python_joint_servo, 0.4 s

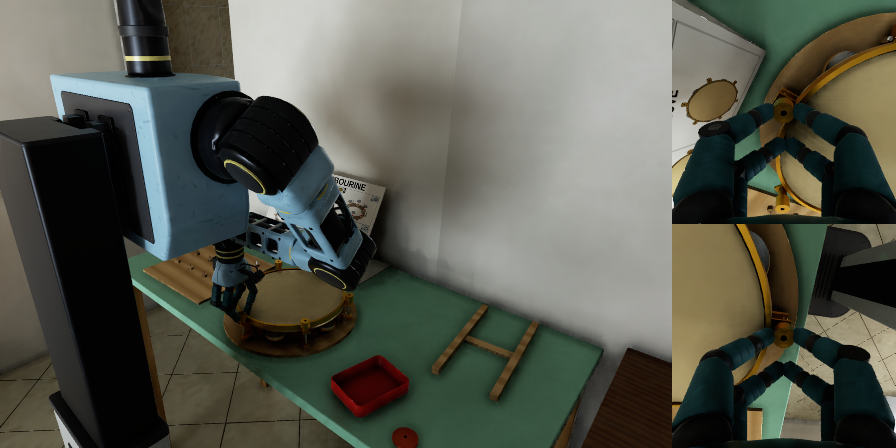R joints 38 0 -94 97 -142 92 88, 217 95 80, -1 0 -100, -99 -16 1, 14, tips 18 -15 131, 19 15 131, -19 5 127, -19 -6 128. L joints 67 20 -98 69 -105 68 -96, 508 96 81, 0 0 -100, -86 -51 0, 14, tips 19 15 131, 19 -16 132, -19 -5 128, -19 8 128. Torso joints 862. Base. Camera -268 -658 651, 68 62 -38, 67 -74 0
right.servo_j([0.656, 0.007, -1.646, 1.687, -2.485, 1.610, 1.541])
right.gripper.move(0.014)
right.move_thumb(0.018, -0.015, 0.131)
right.move_index(0.019, 0.015, 0.131)
right.move_middle(-0.019, 0.005, 0.127)
right.move_ring(-0.019, -0.006, 0.128)
left.servo_j([1.175, 0.346, -1.712, 1.197, -1.836, 1.183, -1.679])
left.gripper.move(0.014)
left.move_thumb(0.019, 0.015, 0.131)
left.move_index(0.019, -0.016, 0.132)
left.move_middle(-0.019, -0.005, 0.128)
left.move_ring(-0.019, 0.008, 0.128)
torso.move(0.862)
base.move(0.000, 0.000, 0.000)

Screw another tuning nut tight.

right.servo_j([0.624, 0.023, -1.592, 1.678, -2.516, 1.626, 2.277])
right.gripper.move(0.000)
right.move_thumb(0.019, -0.003, 0.126)
right.move_index(0.019, -0.005, 0.122)
right.move_middle(-0.019, -0.003, 0.123)
right.move_ring(-0.019, 0.002, 0.123)
left.servo_j([1.203, 0.307, -1.747, 1.109, -1.775, 1.161, -2.554])
left.gripper.move(0.000)
left.move_thumb(0.019, 0.006, 0.128)
left.move_index(0.019, -0.001, 0.126)
left.move_middle(-0.019, -0.002, 0.126)
left.move_ring(-0.019, 0.005, 0.127)
